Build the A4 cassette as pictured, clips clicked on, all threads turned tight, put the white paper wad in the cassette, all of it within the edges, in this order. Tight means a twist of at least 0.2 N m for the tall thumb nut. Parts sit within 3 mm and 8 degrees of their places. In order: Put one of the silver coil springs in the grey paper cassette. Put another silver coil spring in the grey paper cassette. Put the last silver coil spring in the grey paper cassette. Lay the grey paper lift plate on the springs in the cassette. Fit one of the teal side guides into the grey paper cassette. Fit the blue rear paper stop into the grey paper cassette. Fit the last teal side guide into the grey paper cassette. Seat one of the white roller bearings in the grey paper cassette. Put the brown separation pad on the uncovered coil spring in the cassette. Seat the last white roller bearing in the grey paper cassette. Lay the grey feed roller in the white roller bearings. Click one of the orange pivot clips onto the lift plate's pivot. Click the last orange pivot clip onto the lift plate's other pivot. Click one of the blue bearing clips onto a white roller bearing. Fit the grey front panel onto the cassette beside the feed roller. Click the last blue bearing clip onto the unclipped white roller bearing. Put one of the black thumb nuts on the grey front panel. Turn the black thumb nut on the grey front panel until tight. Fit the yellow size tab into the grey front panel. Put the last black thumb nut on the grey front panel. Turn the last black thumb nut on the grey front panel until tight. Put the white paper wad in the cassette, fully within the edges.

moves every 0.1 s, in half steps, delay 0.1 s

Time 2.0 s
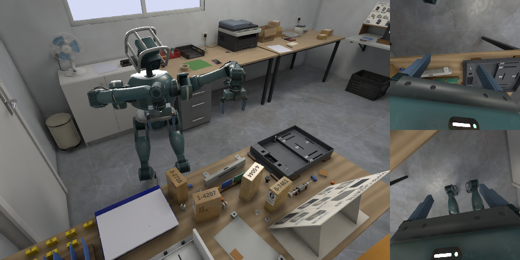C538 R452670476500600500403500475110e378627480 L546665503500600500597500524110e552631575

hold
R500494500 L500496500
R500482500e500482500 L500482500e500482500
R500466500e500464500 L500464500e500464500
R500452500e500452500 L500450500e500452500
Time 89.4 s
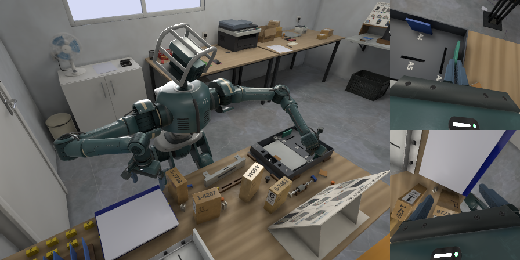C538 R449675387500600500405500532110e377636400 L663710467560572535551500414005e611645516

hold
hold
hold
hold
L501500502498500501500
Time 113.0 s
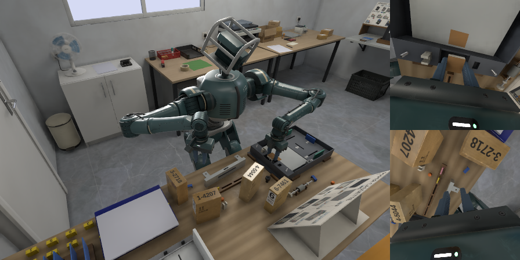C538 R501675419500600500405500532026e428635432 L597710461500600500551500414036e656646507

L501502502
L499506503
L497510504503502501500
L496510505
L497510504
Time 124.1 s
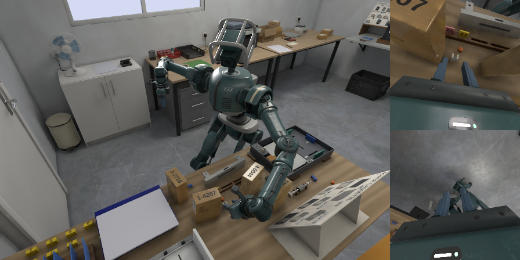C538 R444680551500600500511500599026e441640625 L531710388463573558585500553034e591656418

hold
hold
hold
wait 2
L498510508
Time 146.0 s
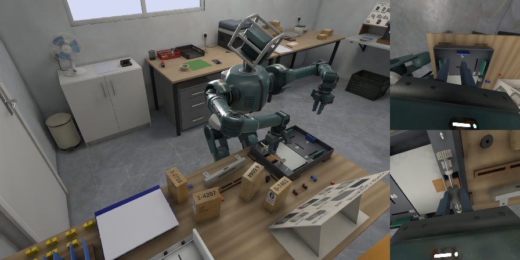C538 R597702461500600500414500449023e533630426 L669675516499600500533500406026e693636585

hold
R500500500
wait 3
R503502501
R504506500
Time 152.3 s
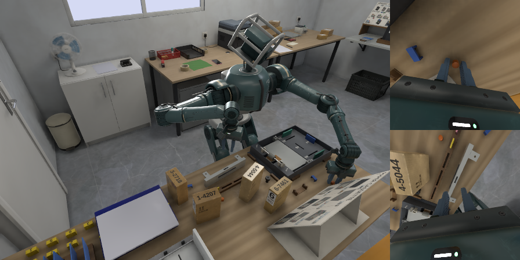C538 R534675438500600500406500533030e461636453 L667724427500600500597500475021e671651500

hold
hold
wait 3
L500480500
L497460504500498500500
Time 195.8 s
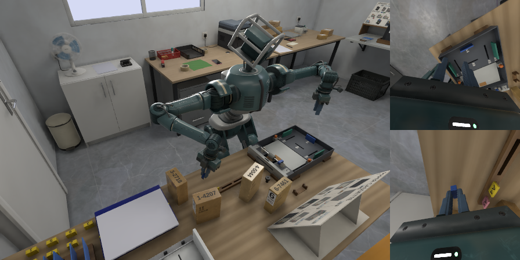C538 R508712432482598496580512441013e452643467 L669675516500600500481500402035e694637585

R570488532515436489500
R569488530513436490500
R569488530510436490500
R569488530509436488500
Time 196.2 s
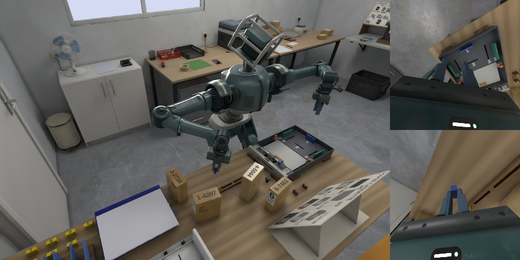C538 R522710439490599500598510485013e457642459 L669675516500600500481500402035e694637585

R569488530508436486500e535490455 Le498500501
R569488530507434487500
R569486530507434487500
R570488532506436485500
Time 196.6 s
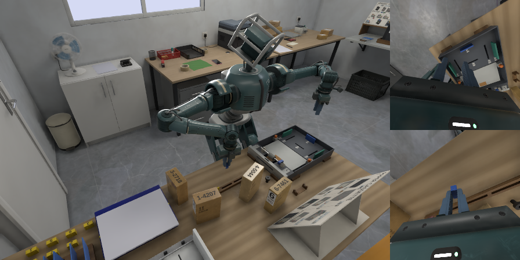C538 R537707445497600502595502532013e464641449 L669675516500600500481500402035e694637585

R570488532504436486500
R571488533503436485500e553488456
R569488533501436486500e559488458
R569486533500436484500e558488461 Le497498502
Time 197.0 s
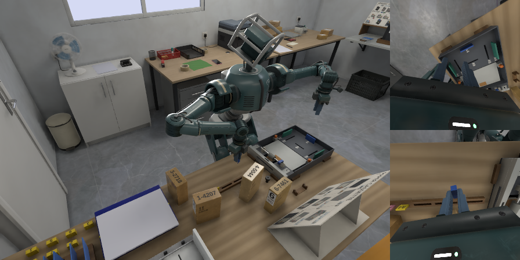C538 R553704453506600507565491576013e478639437 L669675516500600500481500402035e694638585

R570486534497436483500
R568486535497436483500
R567488538497436483500
R567488538496436481500
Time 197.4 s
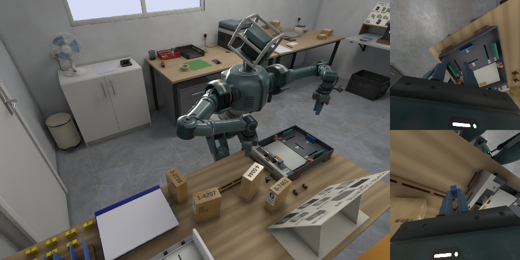C538 R566702459512599509528488595013e488638431 L669675516500600500481500402035e694637585

R565488539494436481500
R563488538494438481500e563490481
R563486538492440482500e566490484
R559488536490444483500e564498487
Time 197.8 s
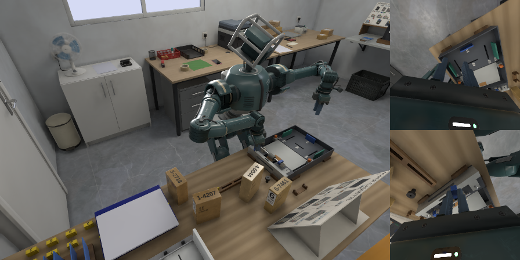C538 R580699468520597513481491598013e502637427 L669675516500600500481500402035e694637585

R543502528492458486500e548504492
R525512516497474490500e526512497
R511514508500488496500e510508497
R504508503499496498500e503504498
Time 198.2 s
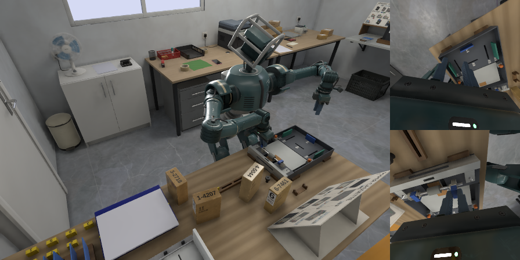C538 R589699473525596515451500587013e512637425 L669675516500600500481500402035e694637585

hold
hold
hold
hold
hold
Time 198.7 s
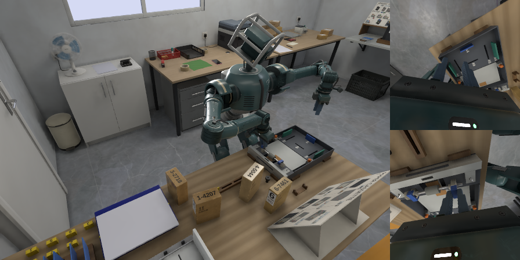C538 R589700474526596515449500586013e513638424 L669675516500600500481500402035e694637585

R502502499497500504500
R504504500494500510500
R506504503490500515500
R506506503491500517500
R504506503492500514500
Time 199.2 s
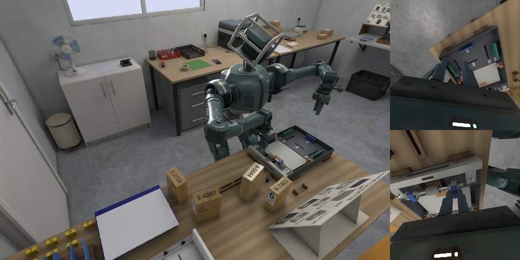C538 R590701474520597511449501586013e519636424 L669675516500600500481500402035e694637585

R503508501494500510500
R503508501
R500510500499500503500
R500510500
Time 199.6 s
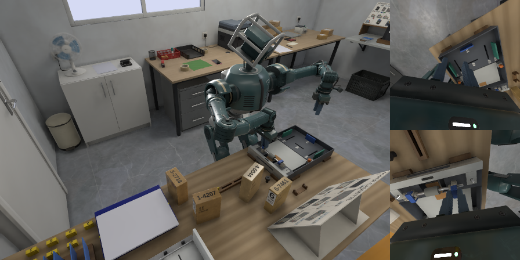C538 R591702474512599507449500586013e526635424 L669675516500600500481500402035e694636585

R500508500
R500500500
hold
hold
hold
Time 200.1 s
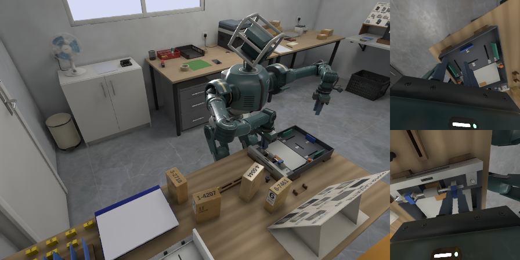C538 R591703474512599507449500586013e526636424 L669675516500600500481500402035e694637585

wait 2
R500498500
R500496500
R499496498
R496498497
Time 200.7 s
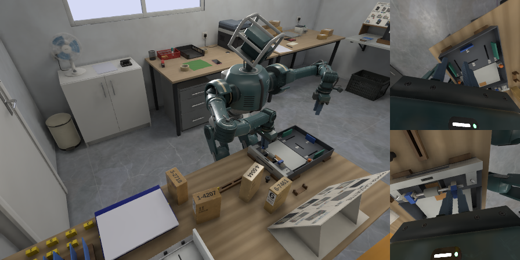C538 R591703474512599507449500586013e526636424 L669675516500600500481500402035e694637585

R496500497
R496502497
hold
R500504500
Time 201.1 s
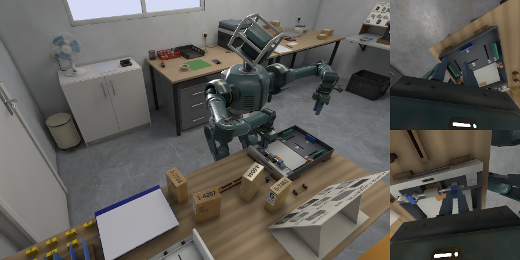C538 R590703474512599507449500586013e525636424 L669675516500600500481500402035e694637585

R500506500503500496500
R500508500504500491500
R498506501507500487500
R498504501507500487500
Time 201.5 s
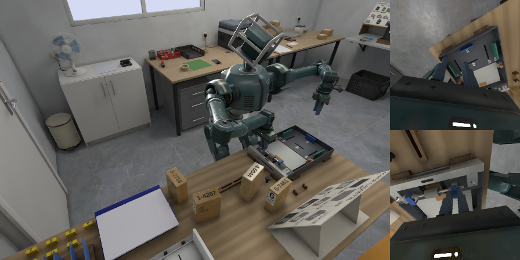C538 R590704474516598509449501586013e523637424 L669675516500600500481500402035e694637585

R500502500505500493500
hold
R500500500
hold
hold
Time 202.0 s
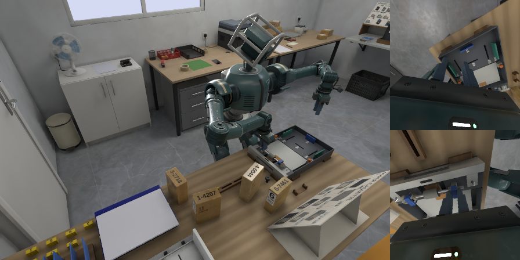C538 R590704474521597512449500586013e518639424 L669675516500600500481500402035e694637585

R500502500503500494500
R500504500507500487500
R498504501506500490500
hold
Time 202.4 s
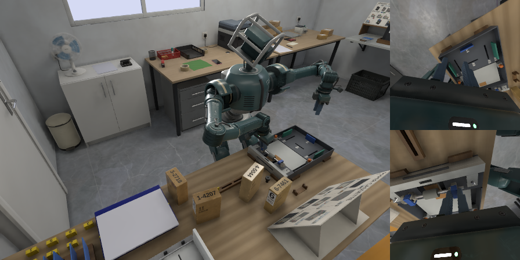C538 R590705474526596515449501586013e515640424 L669675516500600500481500402035e694637585

hold
R500500500500500500510
R499500498500500500507
hold
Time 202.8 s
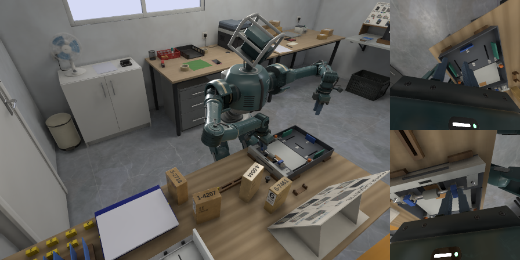C538 R590705474526595515449501586020e514641424 L669675516500600500481500402035e694637585

hold
hold
R500496500
R500492500
R500490500
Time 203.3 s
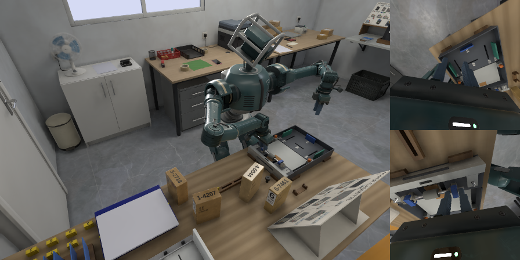C538 R590705474526595515449501586020e513641424 L669675516500600500481500402035e694637585

R500490500
R501492502
R501492502
hold
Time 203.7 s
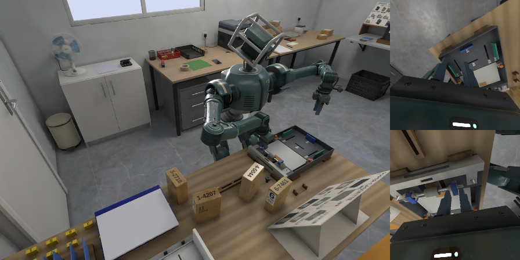C538 R590702474526595515449501586020e513640424 L669675516500600500481500402035e694637585

hold
hold
R500500500502498499480
hold
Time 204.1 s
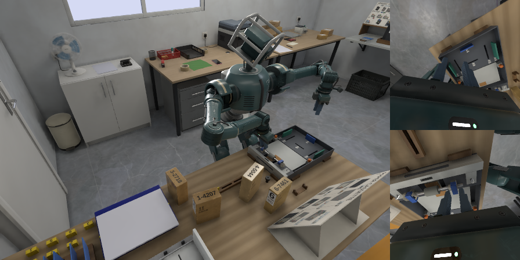C538 R590702474526595515449501586020e513639424 L669675516500600500481500402035e694637585

R500500500500500500500
hold
hold
hold
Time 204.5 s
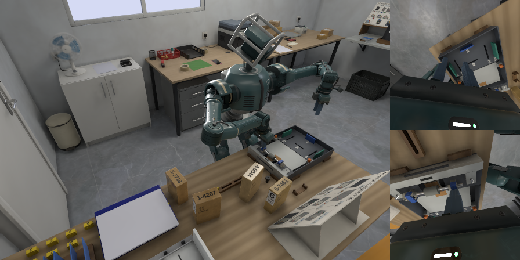C538 R590702474526595515449500586000e513640424 L669675516500600500481500402035e694637585

R500502500
R502506499
R500510500
R500512500
R500512500
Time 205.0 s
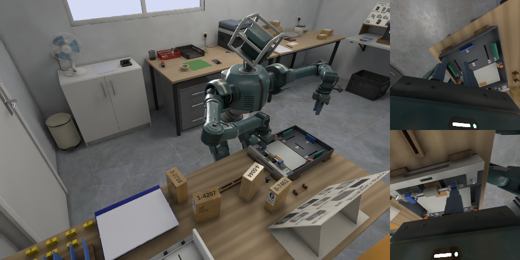C538 R590703474526595515449500586000e513640424 L669675516500600500481500402035e694637585

R499512498
R499516498
R500520500
R500524500
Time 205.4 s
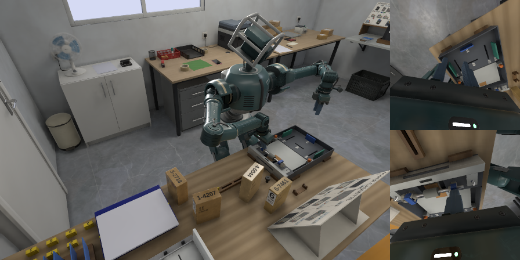C538 R590704474527595515448501586000e513641424 L669675516500600500481500402035e694636585

R500528500
R502500499
R500500500
hold
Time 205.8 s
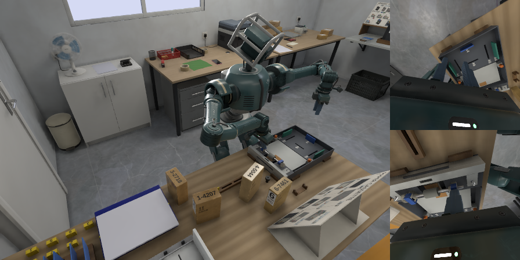C538 R590703474526595515448501586000e513641424 L669676516500600500481500402035e694637585

hold
hold
R500504500
hold
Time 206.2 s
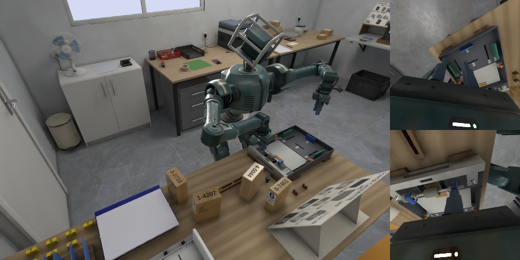C538 R590703474527595515449501586000e513641424 L669675516500600500481500402035e694637585

R500500500497500504500
R500496500494500510500
R503498501489500518500
R503500501485500527500
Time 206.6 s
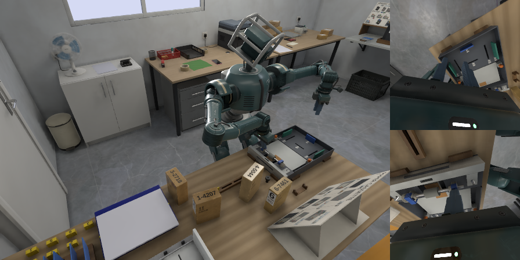C538 R590703474524596513448501586000e516640424 L669675516500600500481500402035e694637585

R501500502483500530500
R502500499483500528500
R500506500489502518500
R500510500494500510500
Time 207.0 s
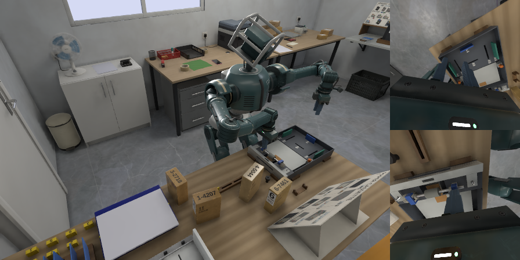C538 R590703474505600502448500586000e531635425 L669675516500600500481500402035e694636585

R500510500
R500512500
R500516500
R500520500
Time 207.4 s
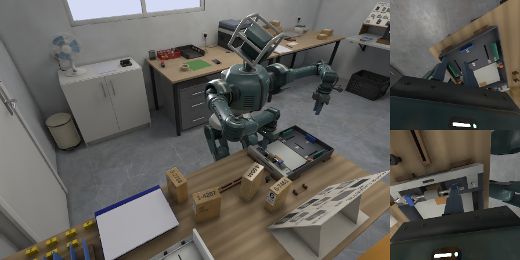C538 R590704474500600499448501586000e535635425 L669675516500600500481500402035e694636585

R500526500
R500528500
R502500499500500500500
R500500500
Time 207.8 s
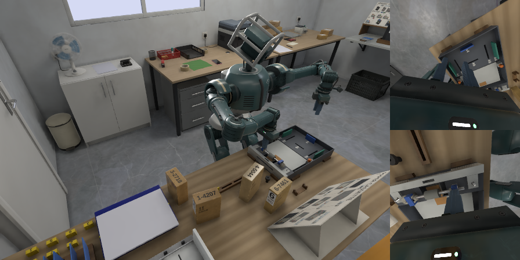C538 R590705474500600499448501586000e535635425 L669675516500600500481500402035e693637585

hold
hold
hold
hold
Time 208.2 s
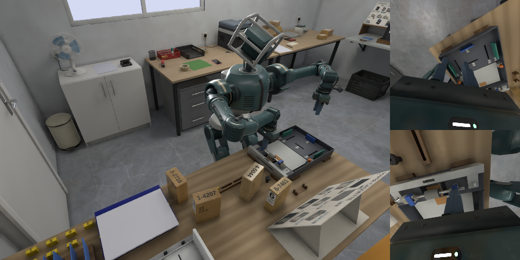C538 R591704474500600499448501586000e535635425 L669675516500600500481500402035e694637585

R500486500
R501468497500500500510
R499454482500500500508
R496456461500500500514
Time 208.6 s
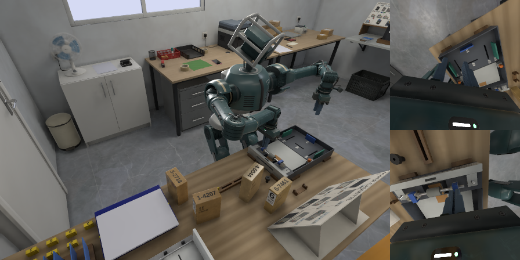C538 R591700474500600499448501586006e535634425 L669675516500600500481500402035e694637585

R492482424
R489516394500500500521
R485534378501500502500
R485536378501500502512
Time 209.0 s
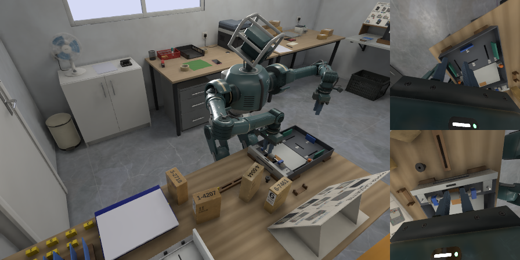C538 R589698456501600499448501586027e523633424 L669675516500600500481500402035e694637585

R486536382
R488538392500500500500e471514502
R492538429
R498536467
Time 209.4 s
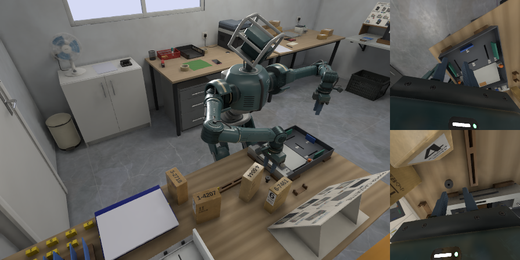C538 R586706433500600500449500586036e513637424 L669675516500600500481500402035e694637585

R498526492
R501512497
hold
hold
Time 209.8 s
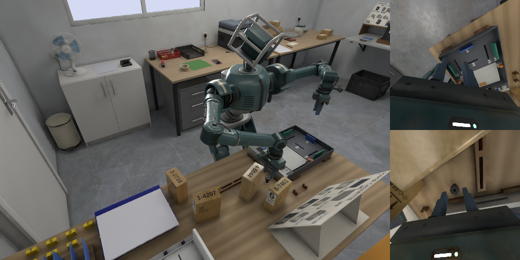C538 R586710430500600500448500586036e513639424 L669675516500600500481500402035e694637585

hold
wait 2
R503518501
R507536501
R505546502
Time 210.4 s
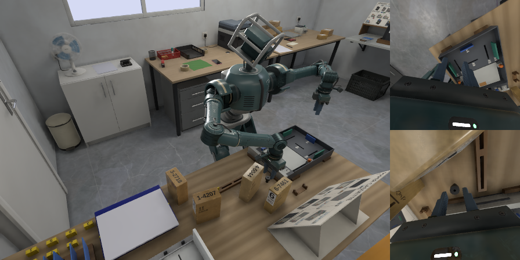C538 R586713431500600500448500586036e513640424 L669675516500600500481500402035e694637585

R503538501
R500524500
hold
hold
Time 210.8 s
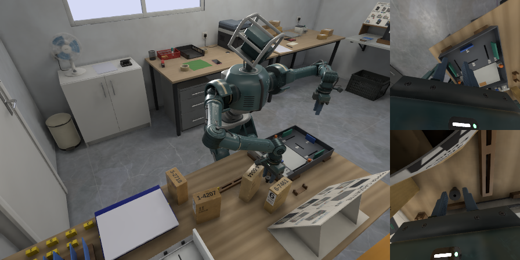C538 R587719431500600500449500586036e515644424 L669675516500600500481500402035e694637585

R500500500499500498464
hold
hold
hold
